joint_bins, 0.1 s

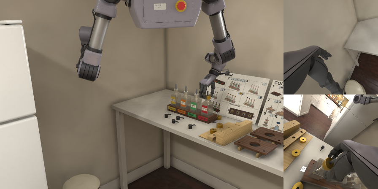R joints 11 23 68 55 -99 -120, 361 -376 165, 0 0 -100, -36 93 0, 44, tips 15 17 124, 23 76 126, 5 76 125, -11 40 66, -27 38 60. L joints -5 20 128 15 -84 13, 430 331 396, 0 0 -100, -100 0 0, 96, tips 15 12 123, 26 -105 124, 5 -106 125, -16 -106 122, -40 -102 103. Torso joints 732. Base. Camera -1242 318 703, 94 -16 -29, -18 -98 -4

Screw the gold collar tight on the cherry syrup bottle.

128 128 128 128 128 128 108 128 130 128 128 126 128 128 126 128 128 128 128 128 128 128 128 128 128 128 128 128 255 128 128 128 128 128 128 128 128 128 128 128 128 128 128 128 128 128 128 128
